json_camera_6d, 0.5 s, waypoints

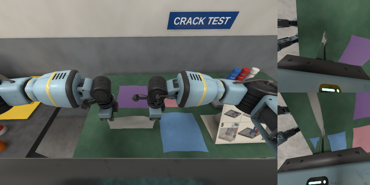R 69 128 534, 0 69 72, -1 -72 69, 3. L -139 130 530, -1 70 72, -1 -72 70, 3. Base. Head 0 46. Camera 639, 0 -70 -72
{"right": {"position": [0.069, 0.128, 0.534], "rotation": [-1.000, 0.003, -0.005, -0.006, -0.723, 0.691], "gripper": 0.003}, "left": {"position": [-0.139, 0.130, 0.530], "rotation": [-1.000, -0.003, -0.014, -0.008, -0.717, 0.697], "gripper": 0.003}, "base": [0.000, 0.000, 0.000], "head": [0.002, 0.799]}

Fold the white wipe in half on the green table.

{"right": {"position": [0.068, 0.128, 0.534], "rotation": [-1.000, 0.003, -0.004, -0.005, -0.722, 0.692], "gripper": 0.005}, "left": {"position": [-0.139, 0.131, 0.530], "rotation": [-1.000, -0.003, -0.014, -0.008, -0.717, 0.698], "gripper": 0.005}, "base": [0.000, 0.000, 0.000], "head": [0.000, 0.799]}
